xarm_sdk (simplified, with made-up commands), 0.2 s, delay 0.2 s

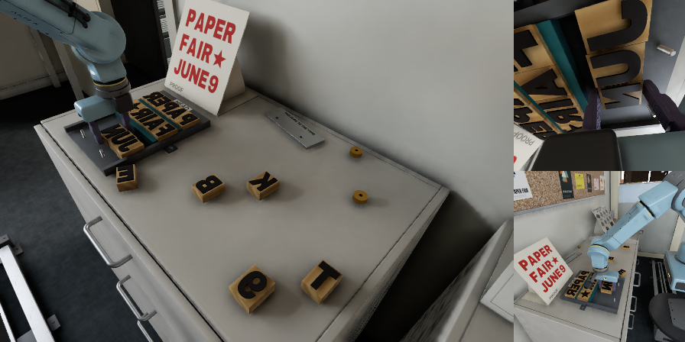R 514 357 26, 0 0 -100, -100 -1 0, 55. Base. Camera 305 -266 434, 53 52 -67, 71 -70 2
arm.set_servo_cartesian([513.7, 357.1, 25.9, 179.8, -0.2, -89.7])
arm.set_gripper_position(644)
base.move(0.0, 0.0, 0.0)

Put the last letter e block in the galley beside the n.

arm.set_servo_cartesian([506.5, 341.4, 55.1, 179.9, -0.2, -81.9])
base.move(0.0, 0.2, 0.0)
